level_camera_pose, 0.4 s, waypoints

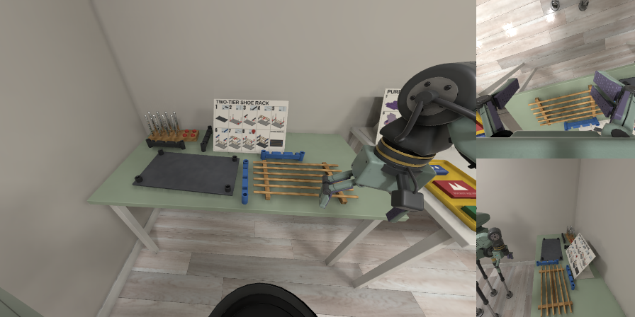R 254 308 197, 0 100 0, -94 0 34, 120. Base. Camera 581, 0 64 77, 100 0 0
R564577299500600500406500534120 B500500500

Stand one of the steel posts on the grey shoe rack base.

R564569299500600500406500534120
